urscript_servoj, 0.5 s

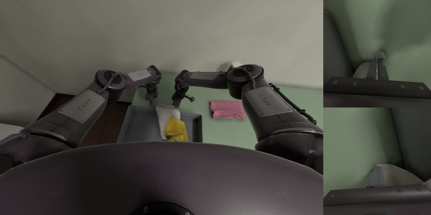R joints 76 12 -122 58 -55 12 75, 510 -112 15, -11 5 -99, -90 41 12, 0. L joints 72 -6 -125 32 -62 18 21, 549 74 23, -10 5 -99, 90 -42 -11, 5. Torso joints 829. Base. Head 0 62. Camera 119 0 741, 47 0 -88, 0 -100 0
servoj([1.3225, 0.2168, -2.1220, 1.0082, -0.9557, 0.2102, 1.3155]) # right
rq_move(255) # right
servoj([1.2650, -0.0966, -2.1756, 0.5632, -1.0881, 0.3187, 0.3739]) # left
rq_move(244) # left
set_torso([0.829])
set_base([0.000, 0.000, 0.0000])
set_head([0.0008, 1.0822])

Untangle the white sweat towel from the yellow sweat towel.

servoj([1.3592, 0.2524, -2.1028, 1.0977, -0.9793, 0.1533, 1.3568]) # right
servoj([1.2591, -0.0984, -2.1781, 0.5578, -1.0826, 0.3182, 0.3726]) # left
rq_move(255) # left
set_base([0.000, 0.000, -0.0005])
